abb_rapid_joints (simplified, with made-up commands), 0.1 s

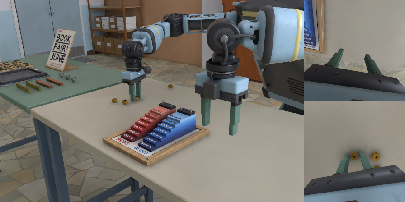R joints 115 45 -103 79 -88 78 -91, 580 -325 15, -1 -1 -100, 82 57 -1, 33. L joints 124 42 -98 75 97 -90 52, 600 311 136, 1 -1 -100, -33 94 -1, 66. Torso joints 424. Base. Camera 994 852 434, -36 -87 -33, -92 40 -5
T_ROB_R: MoveAbsJ [114.8,44.6,-103.4,78.8,-87.6,77.6,-90.9], v10, fine, tool0;
T_ROB_R: g_MoveTo 32.9;
T_ROB_L: MoveAbsJ [124.2,41.8,-97.8,74.6,97.3,-90.0,51.7], v10, fine, tool0;
T_ROB_L: g_MoveTo 65.9;
Set_torso [424.4];
Set_base [0.0,0.0,0.0];

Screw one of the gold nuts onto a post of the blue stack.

T_ROB_R: g_MoveTo 2.7;
Set_base [0.0,-0.1,0.0];
